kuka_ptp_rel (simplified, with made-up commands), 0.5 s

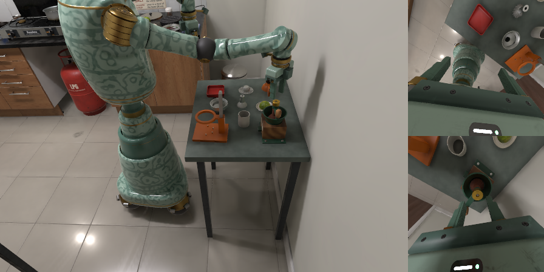R joints 67 0 49 60 88 132 154, 558 -447 974, 1 -1 -100, 91 41 0, 46. L joints 96 8 -89 107 127 -110 135, 347 -33 1057, 0 0 -100, 0 -100 0, 110. Torso joints 377. Base. Camera 44 -1177 1546, 20 72 -67, 94 -33 -8

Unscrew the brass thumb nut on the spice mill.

R: PTP_REL {A1 -0.61, A2 0.27, A3 0.06, A4 -1.80, A5 2.69, A6 -2.89, A7 3.02}
L: PTP_REL {A1 0.00, A2 -0.05, A3 0.00, A4 -0.08, A5 0.01, A6 -0.01, A7 -0.03}
